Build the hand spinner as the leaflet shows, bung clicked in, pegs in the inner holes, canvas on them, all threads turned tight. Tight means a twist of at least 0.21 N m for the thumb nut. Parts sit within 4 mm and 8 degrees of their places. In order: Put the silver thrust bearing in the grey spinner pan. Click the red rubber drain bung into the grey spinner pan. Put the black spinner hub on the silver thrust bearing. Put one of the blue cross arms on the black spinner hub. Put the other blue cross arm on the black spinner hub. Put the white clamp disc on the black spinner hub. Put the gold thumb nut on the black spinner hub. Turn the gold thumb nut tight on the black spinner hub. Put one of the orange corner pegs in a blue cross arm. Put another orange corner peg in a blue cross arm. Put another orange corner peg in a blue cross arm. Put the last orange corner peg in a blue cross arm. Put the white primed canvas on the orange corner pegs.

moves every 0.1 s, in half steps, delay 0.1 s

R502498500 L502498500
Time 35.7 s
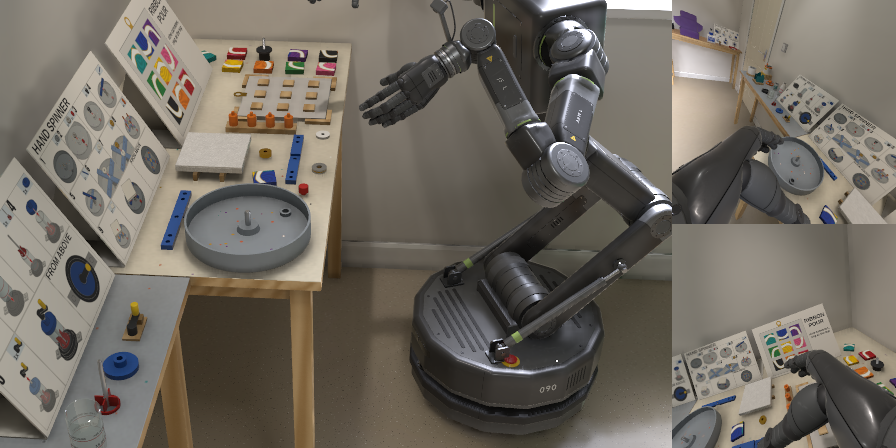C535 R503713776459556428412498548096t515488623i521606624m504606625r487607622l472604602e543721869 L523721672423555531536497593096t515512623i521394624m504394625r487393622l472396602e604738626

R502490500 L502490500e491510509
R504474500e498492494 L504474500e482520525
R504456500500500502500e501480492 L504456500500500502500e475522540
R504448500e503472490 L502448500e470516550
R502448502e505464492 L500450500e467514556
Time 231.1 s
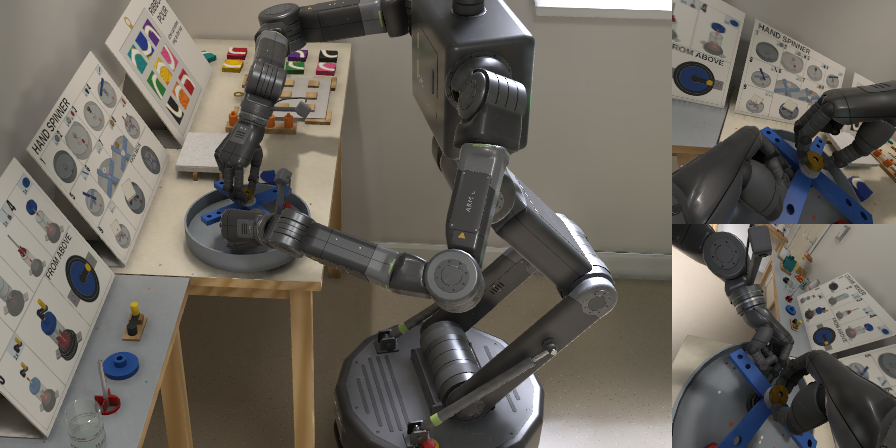C535 R458765654501600500439501420021t515529624i524566625m506563625r490541558l479540553e475721753 L458774645501550586600500499000t521456580i518457622m506456574r490459566l478461560e553756570

R504498500500626500500t503512497i499494499r500501499l500501499 Li499499500
R504498498502632500500e501514384
R504498498502620502500t502508498i499496499m500497499e499482386 Li499499501
R504496498502578502500t501502500i500499500m500499500e498470422
R502496500502534502500t500499500i500501500m500501500r500499500l500499500 Li500501500
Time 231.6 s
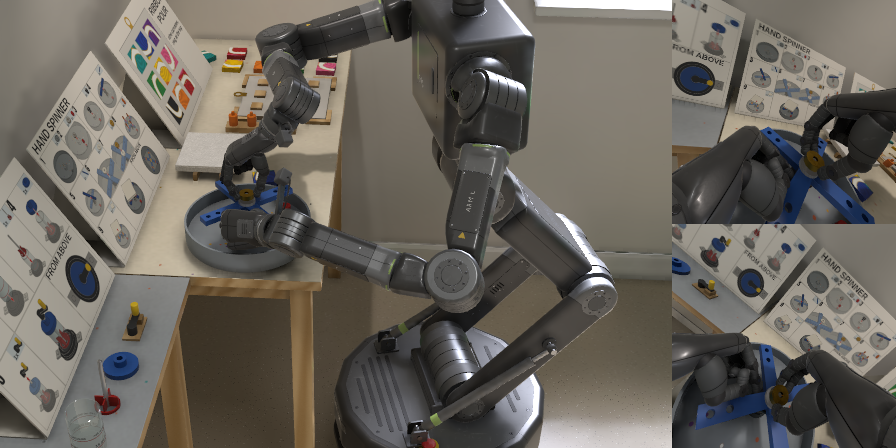C535 R459765653500600499400500509022t514528624i523566625m506564625r490541557l478541551e475724732 L458774645500550586600500499000t521456580i518457622m506456574r490459566l478461560e553756570

Rt501499500i500501500 Li500503499
R502498502t501499500i500502500m500501500
Rt501498500i500503500m500502500 Li500502499
Rt501497500i500504500m500503500
Ri500501500 Li500499500
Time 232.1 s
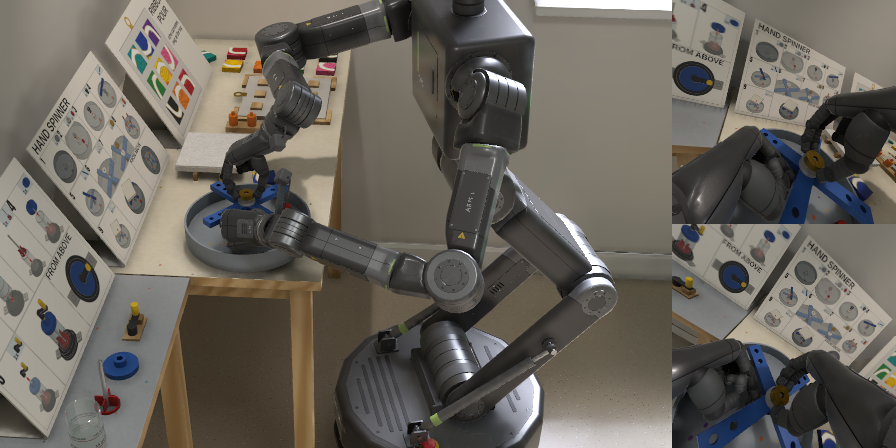C535 R459765653500600500401500516029t514525624i524570625m506568625r491540557l478540551e475722728 L458774645501550586600500499000t521456580i519460621m506456574r490459566l478461560e553756570

hold
hold
Rm500502500r500499502l501500502
Rt500499500i500501500r500501505l501499505
Rr500500504
Rm500501500r500500503
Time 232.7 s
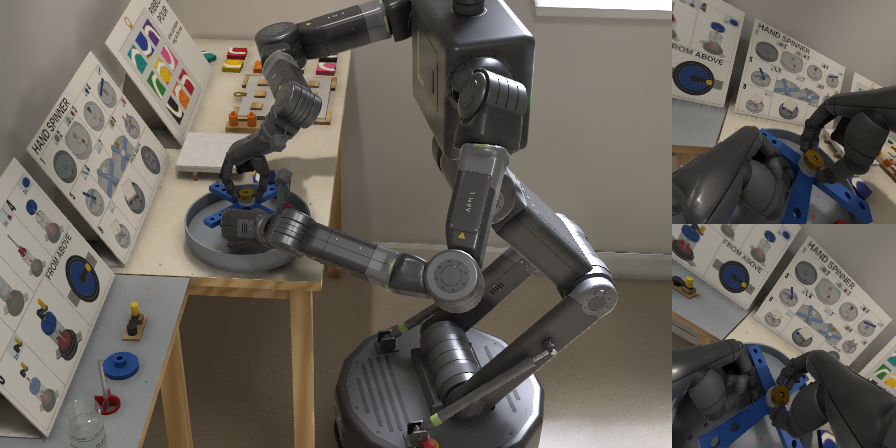C535 R459765653500600500401500516033t514523624i524570625m506571625r491541560l479539555e475722728 L458774645501550586600500499000t521456580i519460621m506456574r490459566l478461560e553756570

Ri500501500r499500502l500500502
Rt501500500r499500502
R502498504500474500500r500500502l500500502
R502498504500432500500r500500502l500500502 Li499499500
R500498504500400500500r500500502e491480592
R500498504498386500500r500500502
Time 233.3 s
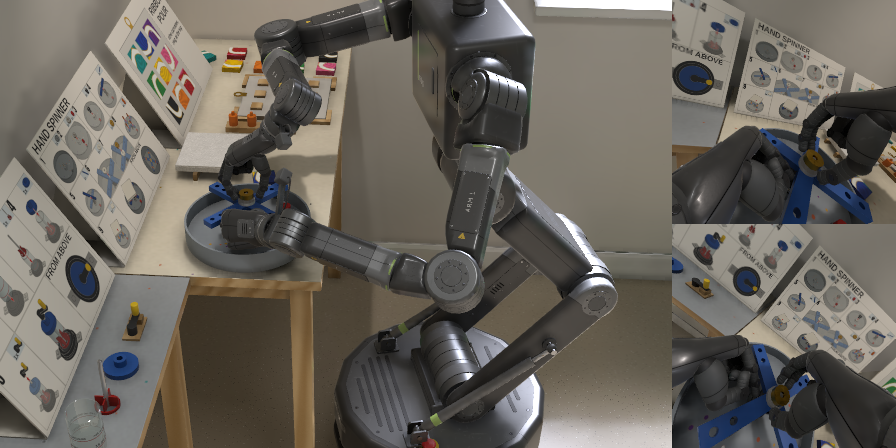C535 R459765653500600501400500497034t515523624i524571625m506571625r490540564l478539559e474721733 L458774645501550586600500499000t521456580i519460621m506456574r490459566l478461560e553756570

R502498504498386500500 Li500500501
R502496504498384500500
R502496502498392500500e502468554 Li500501500
R498496502498402500500
R498496502498410500500
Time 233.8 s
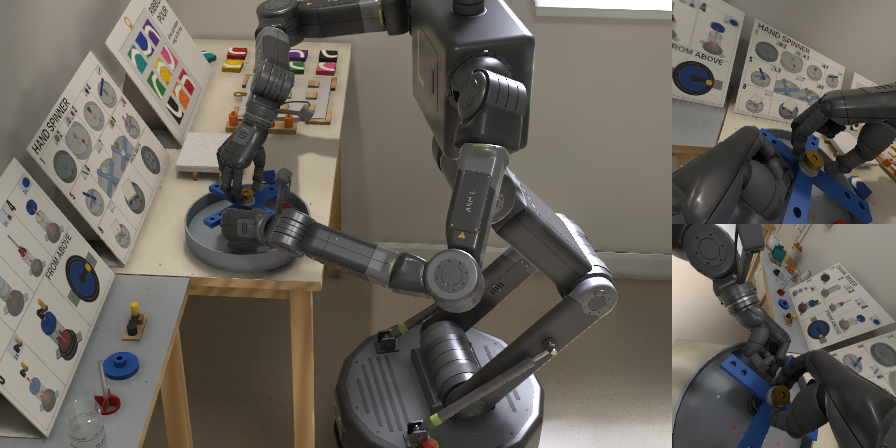C535 R459765654500600501445501417034t515523624i524571625m506571625r490540566l478539559e474716753 L458774645501550586600500499000t521456580i519461621m506456574r490459566l478461560e553756570

R500496502498412498500 Li500499500
R500496500498412498500
R500498500498410498500 Li499497501
R500498500498402500500
R502498500498394500500t500504500i500496500m500496500
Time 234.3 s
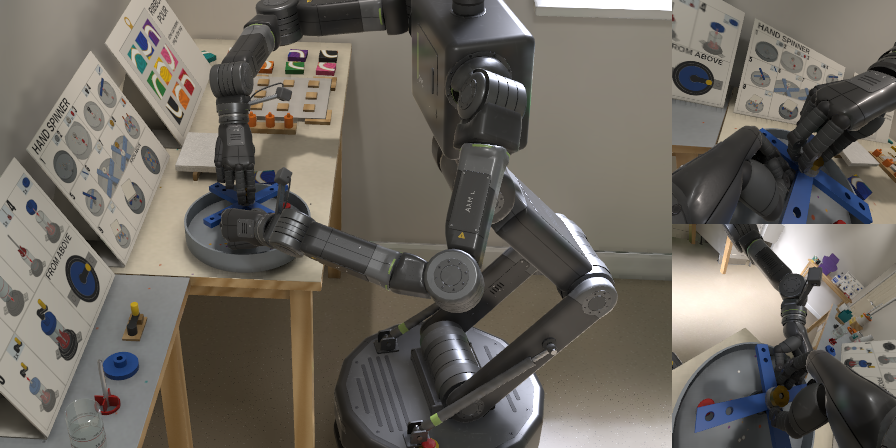C535 R458765653500600501525501403034t515523624i524571625m506571625r490540566l478539559e473717748 L458774645501550586600500499000t521456580i519461620m506456574r490459566l478461560e553756570

R502496500498388500500i500495500m500495500
R502496500500402500500t500504500i500495500m500495500e500490400
R502496500500444500500t500501500i500500499m500500499
R502498502500500502500t500506499i500499499m500499499r500500499l501500499 Li499498501
R502500506502564502500t501512497i499496499m500496498r500500497l501500497
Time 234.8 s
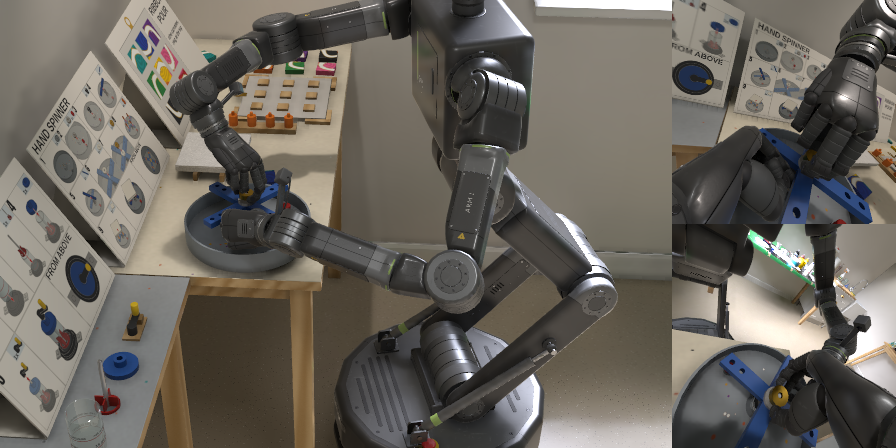C535 R458765653500600500582500442026t515526624i524567625m506566625r490540566l478539559e473717731 L458774645501550587600500499000t521456580i519460621m506456574r490459566l478461560e553756570

R501500508502602502500t501509498i499497500m500497499e500496600
R504498506498606500500i499496499r500500497l501500497e498462596
R504496502498600500500t502508498i500494499m500497500r500500497e496422572
R504498502498592500500t502510497m500496499r500500497l500500498e498412550
R504498502498584500500t503512497i499493499r500500497l500500498
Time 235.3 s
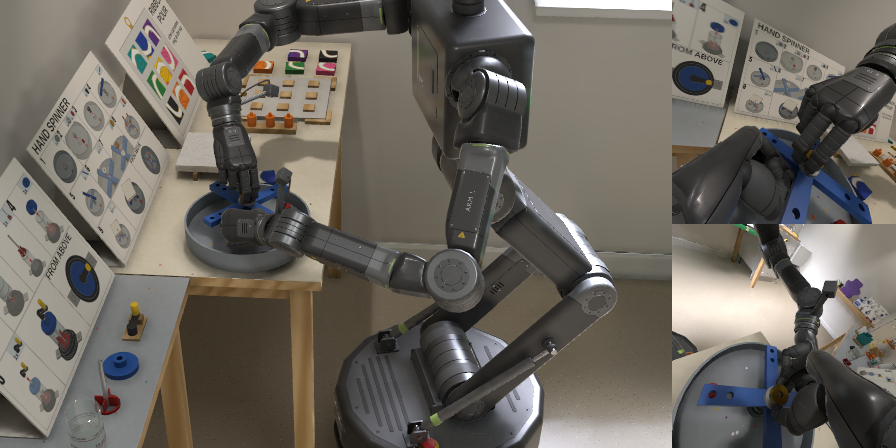C535 R458765653500600501517501402022t514528624i524566625m506565624r490540561l479539555e472706751 L458774645501550586600500499000t521456580i519461620m506456574r490459566l478461560e553756570

R504498504498576500500t503513496i499494498m500496498r500500497l500500498 Li499499501
R504498504500572500500t503516496i499491498m500494498l500501498e502470506
R504498502500576500500r500501498
R504498502500580502500t503515496l500501499
R504498502500582502500
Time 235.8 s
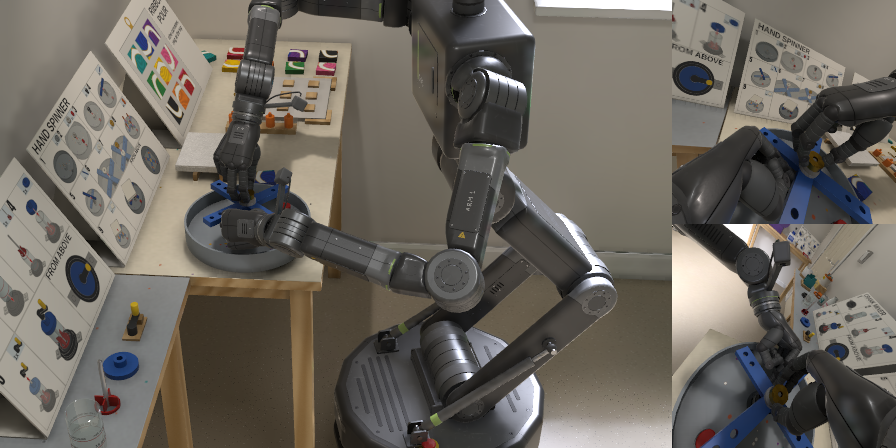C535 R459765654501600500454501411021t514529624i524566625m506564624r490540558l479540552e473699752 L458774645501550586600500499000t521456580i519461621m506456574r490459566l478461560e553756570

R504500500500594502500t504513497i498492498r499501499l500501499 Li499498500
R504500500500612500500t504512497m500495499e493512419 Li499498501
R504498500500628500500t504511497i498493498m500496499r500501499l500501499 Li499496501
R502498500502632502500t504510497i499494498m500497499e504516378
R504498500502600502500t502505499i500497499m500498499
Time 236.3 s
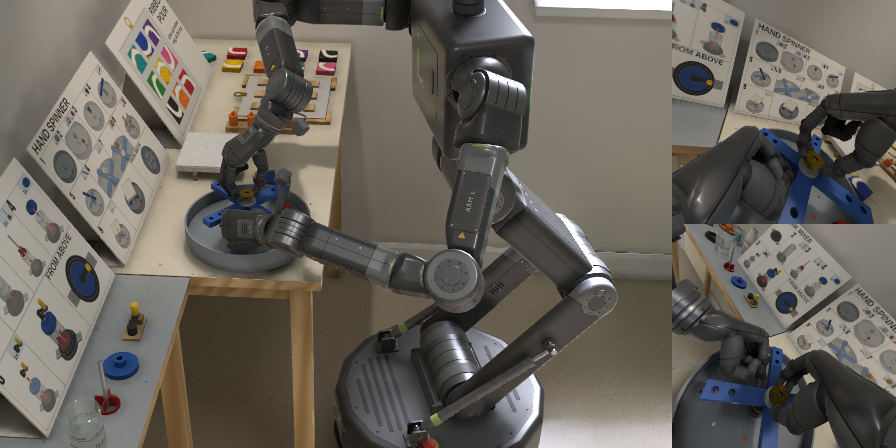C535 R459765654501600499402501482022t514528624i523566625m506564624r490542556l478542551e472703734 L458774645501550586600500499000t521456580i519459621m506456574r490459566l478461560e553756570

R504498500502552502500t500501500i501500500m500500499l500499500
Rt500499500i500501500m500501500r499500500 Li499497501
R502498502502500500500t501499500i500502500m500502500
R502498502502466498500t501498500i500502500m500502500 Li499498501
R502498502502418498500t501497500i500503500m500503500e492482570 Li500501500
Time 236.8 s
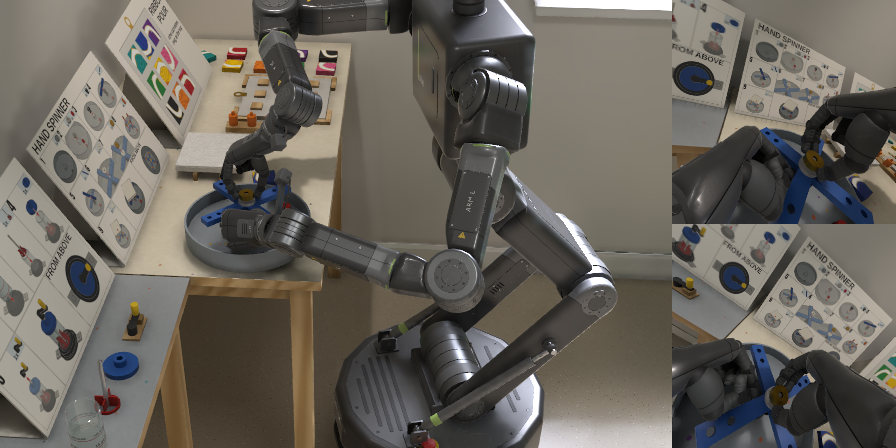C535 R459765653500600500401500514026t514526624i524568625m506566624r490542556l478541551e472704729 L458774645501550586600500499000t521456580i518458621m506456574r490459566l478461560e553756570

R500498506500384500500t500497500i500503500m500503500 Li499499501
R500496506498370500500e501482606 Li500501500
R500496504498378500500r500500503l501499502 Li500502500
R500494502498398500500t501499500r500499504l501499505e507474559 Li500502499
R502498502498412500500m500501501r500499507
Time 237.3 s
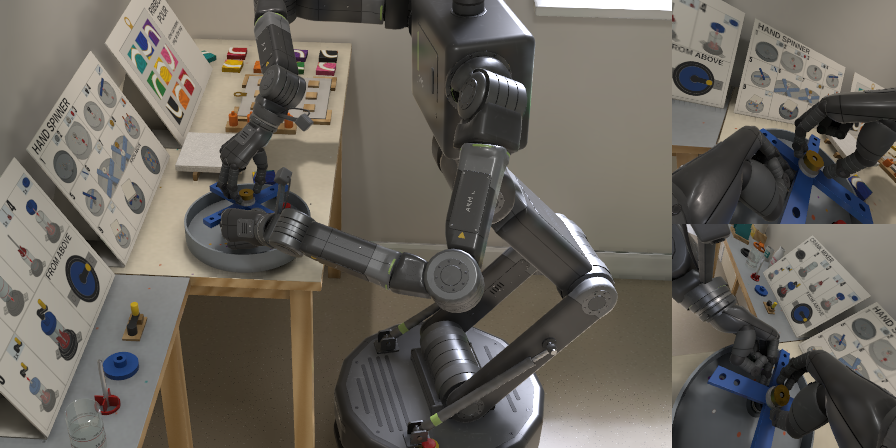C535 R459765654500600501425501434032t514523624i524571625m506570624r490542557l478541551e472700747 L458774645501550586600500499000t521456580i519461621m506456574r490459566l478461560e553756570

R500496502498422500500
R498496502498426500500r500500504l500500502
R498496502498428500500
R498496502498428500500r500500502l500500502e498550498
R500498502498422500500e499586486
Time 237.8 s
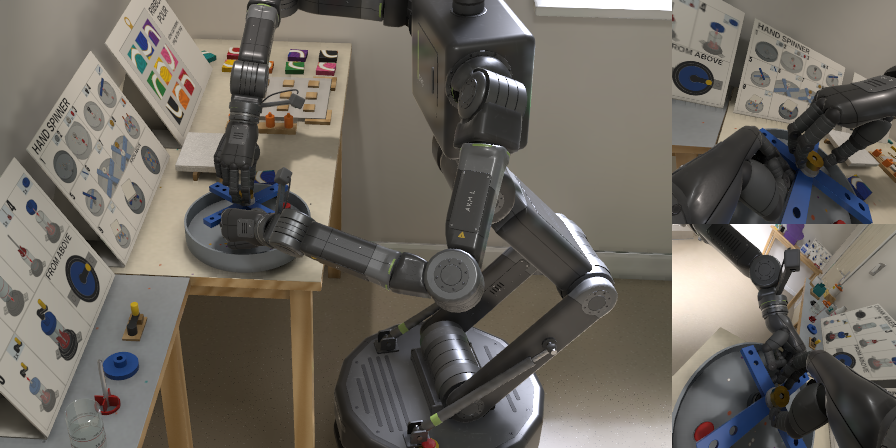C535 R459765653500600501489501401034t515523624i524571625m506571625r490541565l478540557e473702752 L458774645501550586600500499000t521456580i519461620m506456574r490459566l478461560e553756570

R500498500500412500500l501500502e503606464
R502498502500404500500t500502500i500498500m500497500l501499502e505600434
R502498502500392500500t500504500i500495500m500495500
R502500500500386500500t500504500m500495500
R502496498500418500500t500504500i500496500
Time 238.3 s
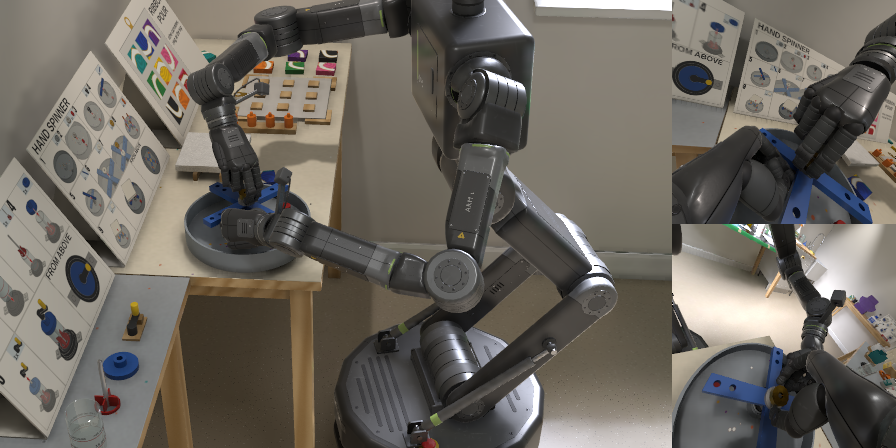C535 R458765653500600500556500417029t515524624i524569625m506568625r490540566l479539560e473719742 L458774645501550586600500499000t521456580i519461620m506456574r490459566l478461560e553756570

R502496500500470500500t500501500i499499500
R500498506502538502500t501508498i499497499m500496498r500500498l500501498
R502498506502590502500t501514496i499494498m499494497r500500497l501500497
R502498506500610502500t502515496i499492498m499494497l501500497e503502607
R504498504498608502500t502515496i499491498m500493498r500500497l501500497
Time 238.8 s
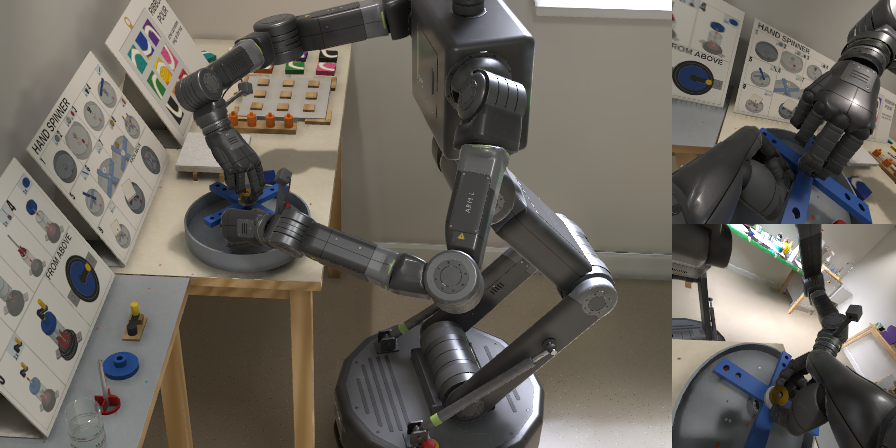C535 R458765653500600501562501422022t514528624i524566625m506564624r490540564l479539558e473720739 L458774645501550586600500499000t521456580i519461620m506456574r490459566l478461560e553756570

R504496504498600502500r500500497
R504496502498596500500r500500497l500500498
R504498502500592500500t503514497r500501497l500500498e504494528
R504498502500592500500t503512497i499493498m499494498l500501498
R504498502500596502500t503510497i499494498m499495498r500501497l500501498
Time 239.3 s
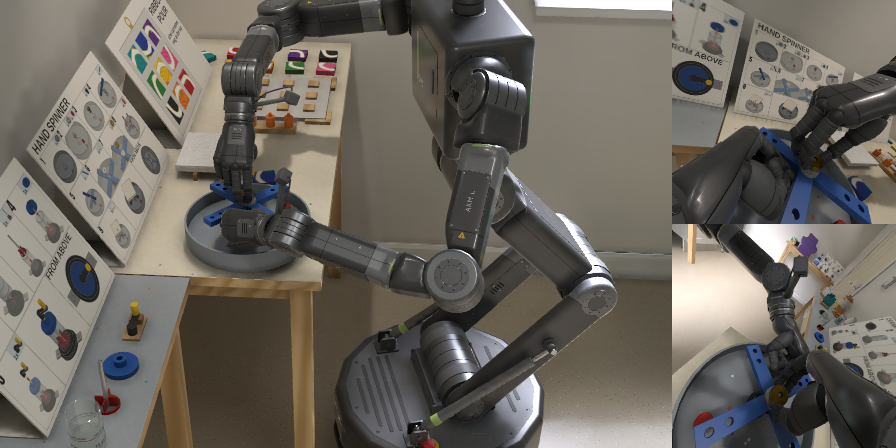C535 R458765654500600501482501402021t514528624i524565625m507564625r490540560l479539554e474717754 L458774645501550586600500499000t521456580i519461620m506456574r490459566l478461560e553756570

R504498502500598502500t503508498i499495499m500496499l500501498
R504498500500606502500t502507498i499496499m500497499r500501498
R504498500500618502500t502508498i499495499l500501499e495514417
R504498498500630502500r500501499
R504498498500632502500t502509498e502506380
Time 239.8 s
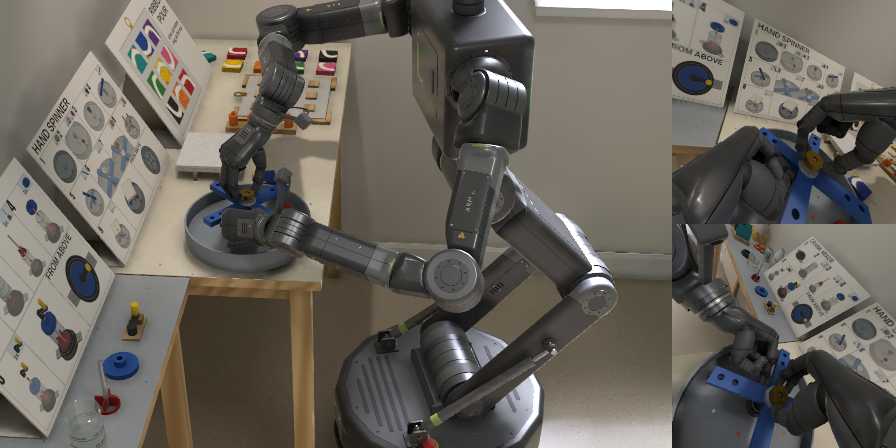C535 R459765654501600500413501450022t514528624i524565625m506564625r490542557l478541551e474720746 L458774645501550586600500499000t521456580i519462620m506456574r490459566l478461560e553756570

R504496498502602502500t501504499i500498499m500498499e502488402
R504496500502554502500t501500500i500501500m501500500
Rt501499500m500501500
Rt501498500i500502500m500502500
Rt501498500i500502500m500502500
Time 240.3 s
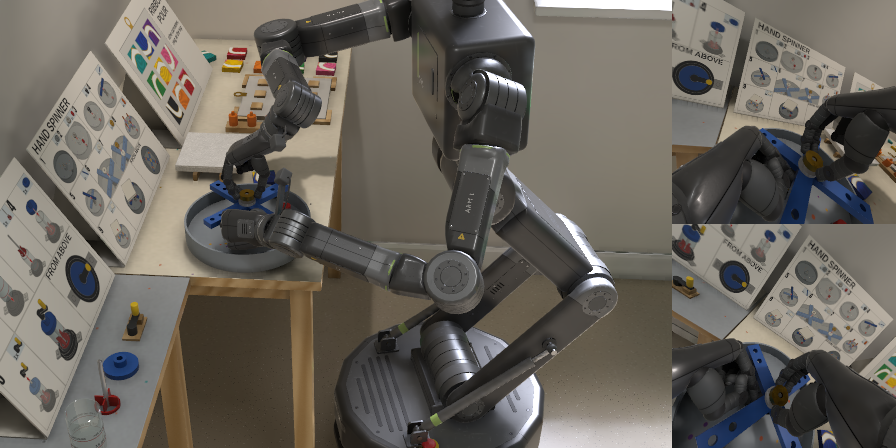C535 R459765654500600500401500516025t514526624i524567625m506566625r490542556l478541551e474720729 L458774645501550586600500499000t521456580i519462620m506456574r490459566l478461560e553756570

Rt500497500i500503500m500503500
Rm500503500
hold
Ri500501500m500502500r500499504l500499501
Rt501499500l501498505
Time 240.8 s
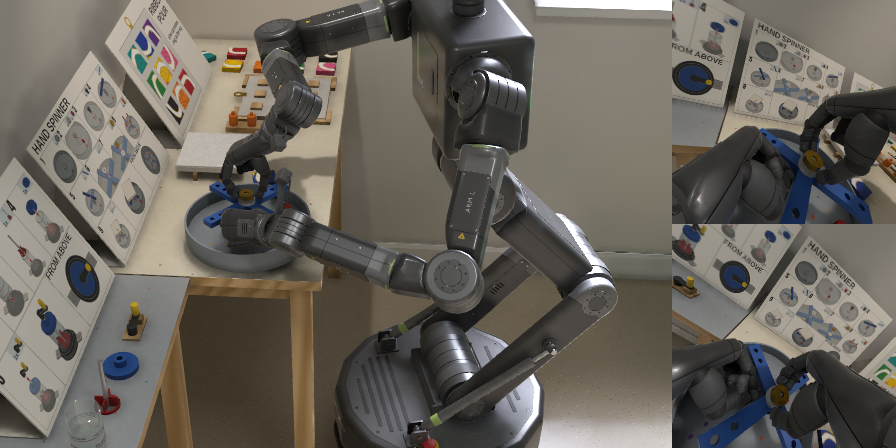C535 R459765653500600500401500516032t514523624i524570625m506570625r490542557l478541551e474720728 L458774645501550586600500499000t521456580i519462620m506456574r490459566l478461560e553756570

Rm500501500r500497504l500499504
Rm500501500r500499505l500499503
Rl500500502
Rr500501503
Rr500500502l501500502
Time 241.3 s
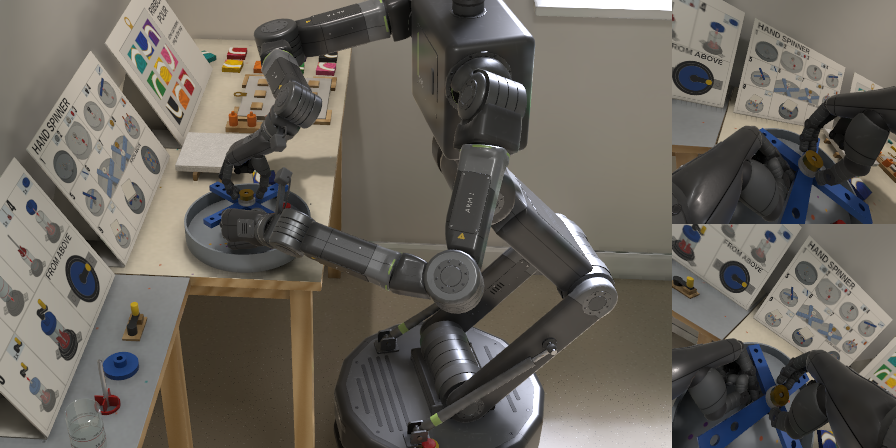C535 R459765653500600500401500516034t515523624i524571625m506571625r490540564l478540557e474720728 L458774645501550586600500499000t521456580i519462620m506456574r490459566l478461560e553756570

R502498502500492500500r500500502
R500498502500454500500l500500502
R500498504500414500500e492480578
R500498506500392500500
R502496506498388500500
R502498504498386500500e503484585
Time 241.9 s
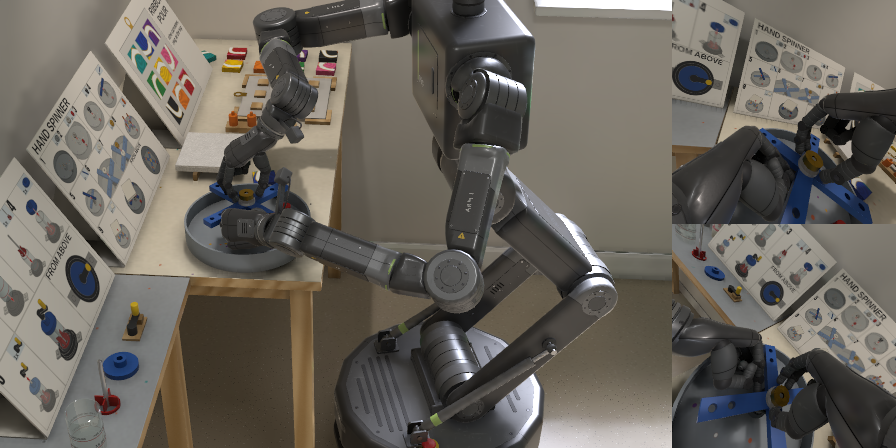C535 R459765653500600501408501461034t515523624i524571625m506571625r490540566l478540559e473717745 L458774645501550586600500499000t521456580i519462620m506456574r490459566l478461560e553756570

R500496502498390500500
R498496502498400500500e502468544
R498496502498408500500
R498496502498414500500
R500498502498416498500
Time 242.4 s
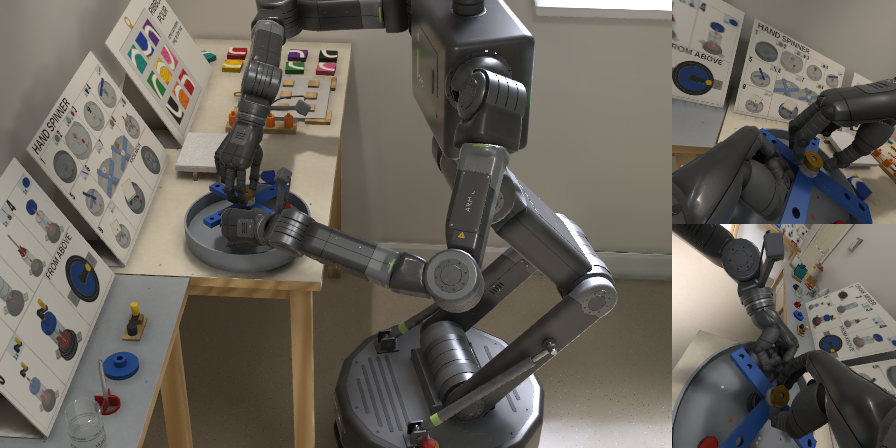C535 R459765654499600502470501405034t515522624i524571625m506571625r490540566l478540559e473712754 L458774645501550586600500499000t521456580i519462620m506456574r490459566l478461560e553756570

R500496500498416498500
R500496500498410500500
R502498500498402500500
R502498500498392500500t500504500i500495500m500495500
R502498500500388500500
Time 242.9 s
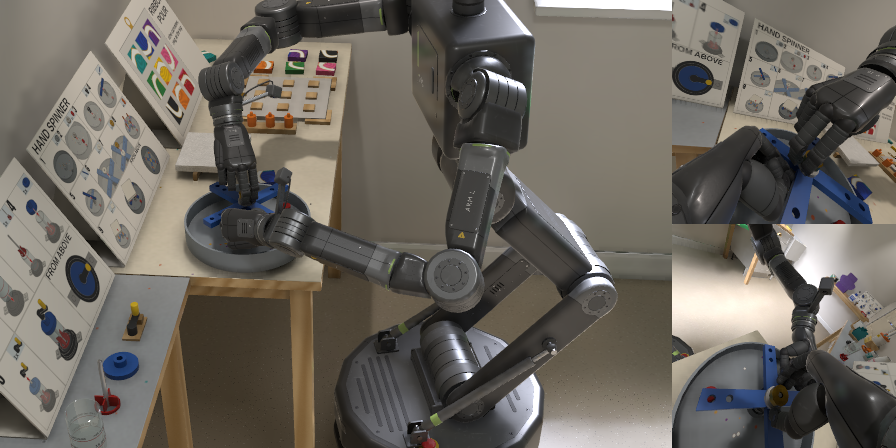C535 R458765653500600501536501407034t515522624i524571625m506571625r490540566l478540559e473716747 L458774645501550586600500499000t521456580i519462620m506456574r490459566l478461560e553756570

R502496500500410500500i500495500m500495500
R502496502500452500500t500503500
R500498504500514500500t500501500
R500498506502574502500t500507499i499496499m500497499r500500498l501500499 Lm500500501
R502500506500608502500t501514497i498493498m500494498r500500497l501500497e498494604
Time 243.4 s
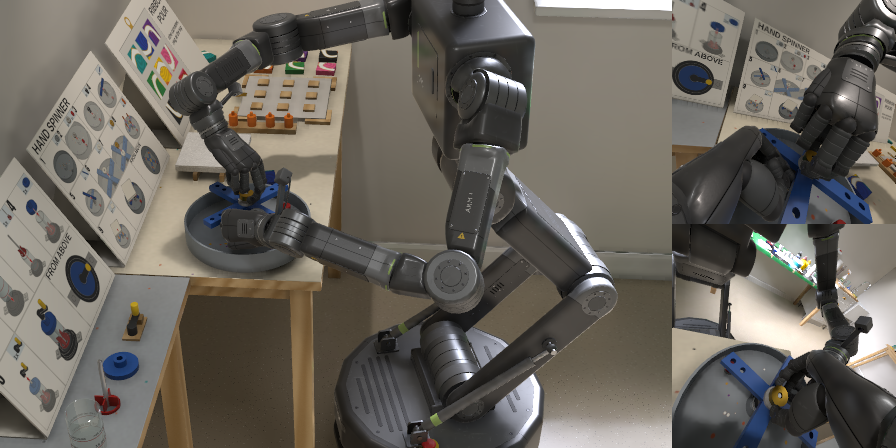C535 R458765653500600500574500433025t515526624i524566626m506565625r490540566l478540559e473718737 L458774645501550587600500499000t521456580i519461620m506456574r490459566l478461560e553756571

R504498506498608500500t502515496i498491497m500494497r500500497
R504498504498600500500t503514496i499490497m500492497r500500497l500500498e502466574
R502498502498592500500t503512497i499490498m500493498r500500497l500500498
R504496502498586502500i499491498r500500497l500501498e499452532
R504498502498582502500t503511497i499493498m499495498r500500497l501501498 Lm500500499
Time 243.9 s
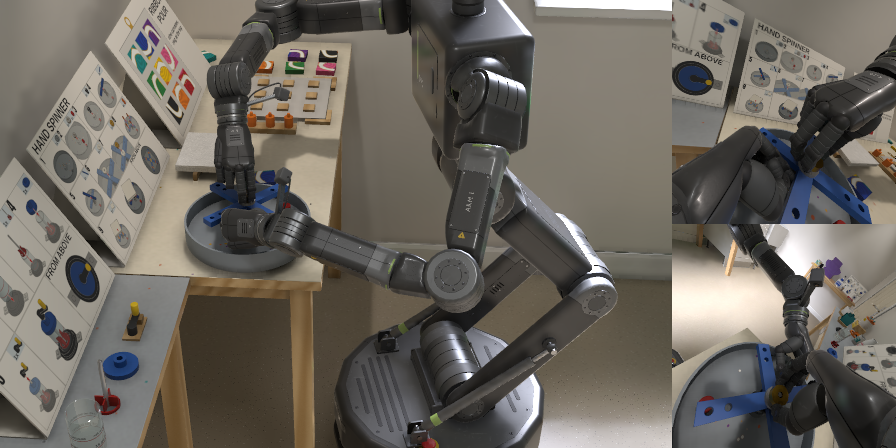C535 R458765653500600501498501400021t514528624i524565625m507563625r490540561l479540555e473710754 L458774645501550586600500499000t521456580i519462620m506457575r490459566l478461560e553756570

R504498504500580500500t503508498i499494499m499497499r500500497l500501498
R504498502500584500500t503506499i499495499m500498499r500501497l500501498
R504498502500590500500t502505499i499496499r499501499e495496467
R504498500500600500500t502504499i499496499m500499500r499502500
R504498502500616500500t502503499i499497499r500501501l500499501
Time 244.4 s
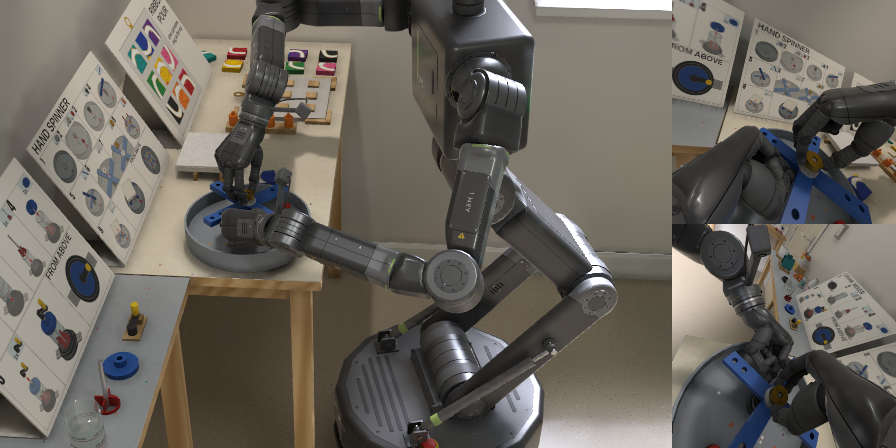C535 R458765654501600500432501426022t515527624i524565626m506564625r490541558l479541552e472708750 L458774645501550586600500499000t521456580i519462620m506457574r490459566l478461560e553756570

R504498500500626502500r500500502l500499502e496516397
R504498500502632502500t502505499r500500502
R504498500502606502500t501503500i500498500r500500501
R506498500502558500500t500501500i501500500m500501500r500500498l500501499
Rt500499500i500501500r500500498
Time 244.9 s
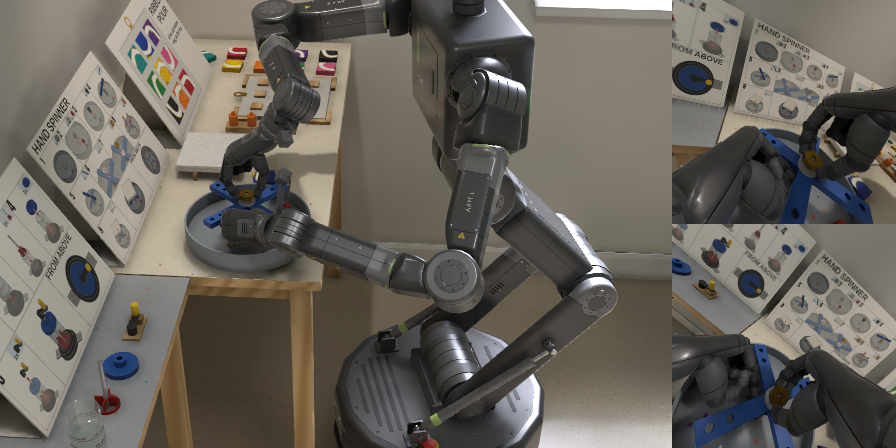C535 R459765653500600499401500512023t514526624i524565626m506564625r490542560l478540554e473712729 L458774645501550586600500499000t521456580i519461620m506457574r490459566l478461560e553756570

Rt501498500i500502500m500502500
R502498502500472500500t501497500i499502500m500502500e496488520
R502498502500424500500t501497500i500503500m500503500
R500498504500386500500i500503500m500504500e494476600
R500498506500370500500t500499500m500502500
